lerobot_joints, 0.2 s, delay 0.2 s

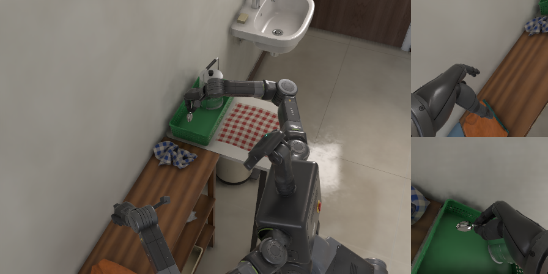R joints 110 74 -83 103 64 -74 48, 567 -432 110, 8 -3 -100, 95 -32 8, 0, tips 15 42 124, 23 49 125, 5 48 125, -10 43 56, -22 42 51. L joints 121 60 -78 99 95 -74 13, 552 247 222, 8 -4 -100, -86 50 -9, 96, tips 15 12 123, 23 -106 124, 7 -106 125, -10 -40 66, -22 -39 60. Torso joints 146. Base. Camera 34 998 1656, 21 -63 -75, -95 -31 -1
{"right_j1.pos": 109.6, "right_j2.pos": 74.3, "right_j3.pos": -82.9, "right_j4.pos": 102.7, "right_j5.pos": 64.2, "right_j6.pos": -74.3, "right_j7.pos": 48.3, "right_grip.pos": 0, "right_thumb_x.pos": 15.0, "right_thumb_y.pos": 41.7, "right_thumb_z.pos": 123.7, "right_index_x.pos": 23.2, "right_index_y.pos": 49.4, "right_index_z.pos": 125.3, "right_middle_x.pos": 5.3, "right_middle_y.pos": 47.9, "right_middle_z.pos": 124.8, "right_ring_x.pos": -9.8, "right_ring_y.pos": 43.3, "right_ring_z.pos": 55.9, "right_little_x.pos": -21.6, "right_little_y.pos": 42.0, "right_little_z.pos": 50.6, "left_j1.pos": 121.2, "left_j2.pos": 59.6, "left_j3.pos": -78.2, "left_j4.pos": 99.5, "left_j5.pos": 94.9, "left_j6.pos": -74.4, "left_j7.pos": 13.4, "left_grip.pos": 100, "left_thumb_x.pos": 14.9, "left_thumb_y.pos": 12.1, "left_thumb_z.pos": 122.8, "left_index_x.pos": 23.4, "left_index_y.pos": -105.7, "left_index_z.pos": 124.3, "left_middle_x.pos": 6.6, "left_middle_y.pos": -106.3, "left_middle_z.pos": 125.4, "left_ring_x.pos": -9.9, "left_ring_y.pos": -39.9, "left_ring_z.pos": 66.3, "left_little_x.pos": -21.6, "left_little_y.pos": -38.9, "left_little_z.pos": 59.8, "t1.pos": 146.4, "forward.pos": 0.0, "left.pos": 0.0, "turn_left.pos": 0.0}

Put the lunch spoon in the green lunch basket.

{"right_j1.pos": 108.9, "right_j2.pos": 74.5, "right_j3.pos": -83.1, "right_j4.pos": 103.0, "right_j5.pos": 63.7, "right_j6.pos": -73.5, "right_j7.pos": 48.9, "right_grip.pos": 0, "right_thumb_x.pos": 15.5, "right_thumb_y.pos": 46.4, "right_thumb_z.pos": 122.7, "right_index_x.pos": 23.0, "right_index_y.pos": 46.6, "right_index_z.pos": 124.4, "right_middle_x.pos": 6.3, "right_middle_y.pos": 46.5, "right_middle_z.pos": 123.8, "right_ring_x.pos": -9.7, "right_ring_y.pos": 41.8, "right_ring_z.pos": 58.6, "right_little_x.pos": -21.6, "right_little_y.pos": 41.0, "right_little_z.pos": 52.7, "left_j1.pos": 121.2, "left_j2.pos": 59.6, "left_j3.pos": -78.2, "left_j4.pos": 99.5, "left_j5.pos": 94.9, "left_j6.pos": -74.4, "left_j7.pos": 13.4, "left_grip.pos": 100, "left_thumb_x.pos": 14.9, "left_thumb_y.pos": 12.2, "left_thumb_z.pos": 122.8, "left_index_x.pos": 23.4, "left_index_y.pos": -106.0, "left_index_z.pos": 124.5, "left_middle_x.pos": 6.5, "left_middle_y.pos": -105.9, "left_middle_z.pos": 125.5, "left_ring_x.pos": -9.9, "left_ring_y.pos": -40.2, "left_ring_z.pos": 66.1, "left_little_x.pos": -21.4, "left_little_y.pos": -38.9, "left_little_z.pos": 60.3, "t1.pos": 146.5, "forward.pos": 0.1, "left.pos": 0.1, "turn_left.pos": 0.0}
